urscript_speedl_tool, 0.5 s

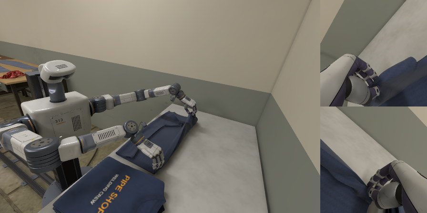R 32 562 528, 26 96 -12, 87 -29 -40, 0, tips 18 48 120, 23 61 126, 4 56 125, -13 51 122, -28 53 110. L 268 486 946, 27 96 10, -87 19 46, 4, tips 15 -39 123, 21 -58 125, 4 -59 124, -13 -55 122, -28 -56 109. Base. Camera 615, 4 42 90, 100 -8 0

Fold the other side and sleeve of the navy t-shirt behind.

speedl(in_tool([0.003, -0.038, -0.007, -0.21, -0.01, 0.04]), a=5) # right
rq_move(255) # right
set_thumb([0.000, 0.000, 0.000]) # right
set_index([0.000, 0.000, 0.000]) # right
set_middle([0.000, 0.000, 0.000]) # right
set_ring([0.000, 0.000, 0.000]) # right
set_little([0.000, 0.000, 0.000]) # right
speedl(in_tool([-0.005, 0.130, -0.002, 0.07, 0.07, -0.22]), a=5) # left
rq_move(255) # left
set_thumb([0.000, 0.000, 0.001]) # left
set_index([0.000, 0.000, 0.000]) # left
set_middle([0.000, 0.000, 0.000]) # left
set_ring([0.000, 0.000, 0.000]) # left
set_little([0.000, 0.000, 0.000]) # left
set_base([0.000, 0.000, 0.000])
